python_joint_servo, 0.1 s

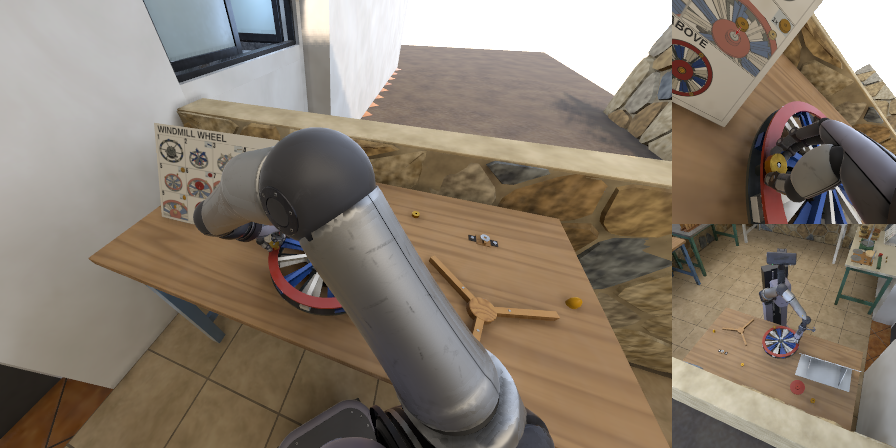R joints 141 -13 23 90 -50 -61 120, 526 -49 88, 0 1 -100, 42 -91 0, 16, tips 9 24 104, 21 51 105, 6 55 105, -8 36 47. Torso joints 687. Base. Head -26 46. Camera 124 -35 541, 63 -30 -72, -43 -90 0
arm.servo_j([2.454, -0.222, 0.403, 1.563, -0.868, -1.072, 2.100])
arm.gripper.move(0.016)
arm.move_thumb(0.009, 0.024, 0.104)
arm.move_index(0.021, 0.051, 0.105)
arm.move_middle(0.006, 0.055, 0.105)
arm.move_ring(-0.008, 0.036, 0.047)
torso.move(0.687)
base.move(0.000, 0.000, 0.000)
head.move(-0.448, 0.798)

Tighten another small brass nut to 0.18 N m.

arm.servo_j([2.391, -0.216, 0.422, 1.456, -0.827, -1.222, 2.198])
arm.gripper.move(0.001)
arm.move_thumb(0.018, 0.055, 0.090)
arm.move_index(0.018, 0.038, 0.099)
arm.move_middle(0.005, 0.038, 0.097)
arm.move_ring(-0.008, 0.035, 0.047)
torso.move(0.685)
head.move(-0.447, 0.798)
